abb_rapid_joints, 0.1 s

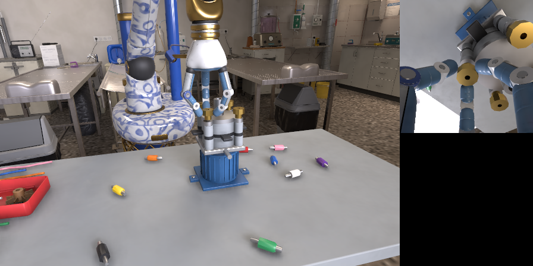R joints -17 28 -3 82 1 70 -93, 549 133 1003, 0 0 -100, -30 95 0, 27, tips 0 -20 146, 18 10 146, -19 12 146. Torso joints 495. Base. Camera 1085 -8 1160, -91 21 -36, 23 97 -3
MoveAbsJ [-17.0,28.3,-2.6,82.3,1.3,69.6,-93.4], vmax, fine, tool0;
g_MoveTo 27.0;
Set_thumb [0.0,-20.5,146.0];
Set_index [18.5,10.0,146.3];
Set_middle [-19.4,12.5,146.3];
Set_torso [494.6];
Set_base [0.0,0.0,0.0];

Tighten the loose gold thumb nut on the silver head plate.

MoveAbsJ [-17.0,28.0,-2.4,81.5,1.2,70.7,-93.4], vmax, fine, tool0;
g_MoveTo 27.2;
Set_thumb [0.0,-20.2,146.0];
Set_index [19.0,10.6,145.8];
Set_middle [-18.5,11.3,146.3];
Set_base [0.1,0.0,0.0];
